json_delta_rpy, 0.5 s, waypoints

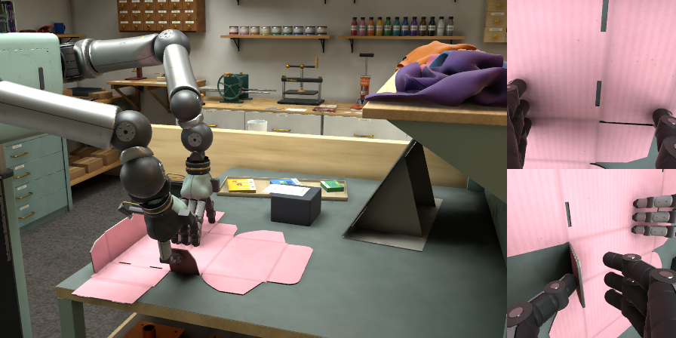R 677 -133 914, -7 57 -82, -12 81 58, 27, tips 0 -24 145, 23 21 146, 0 21 146, -23 21 147. L 600 80 867, 1 -1 -100, -11 99 -1, 126, tips 0 76 145, 23 -74 146, 0 -74 147, -23 -74 147. Base. Camera 1223 -973 1352, -40 88 -26, 91 41 0

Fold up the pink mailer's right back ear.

{"right": {"position": {"x": -8.9, "y": 67.7, "z": -24.6}, "rotation": {"roll": -15.8, "pitch": -1.6, "yaw": 0.1}, "thumb": {"thumb_x": 0.0, "thumb_y": 0.7, "thumb_z": -0.2}, "index": {"index_x": 0.0, "index_y": 0.1, "index_z": -0.1}, "middle": {"middle_x": 0.0, "middle_y": 0.1, "middle_z": -0.1}, "ring": {"ring_x": 0.0, "ring_y": 0.1, "ring_z": -0.1}}, "left": {"position": {"x": -3.1, "y": -0.1, "z": -14.6}, "rotation": {"roll": 0.9, "pitch": 0.5, "yaw": -0.6}, "grip": 0.93, "thumb": {"thumb_x": 0.0, "thumb_y": -3.7, "thumb_z": 2.3}, "index": {"index_x": 0.0, "index_y": -1.9, "index_z": -0.4}, "middle": {"middle_x": 0.0, "middle_y": 1.2, "middle_z": 0.1}, "ring": {"ring_x": 0.0, "ring_y": 1.4, "ring_z": 0.1}}}
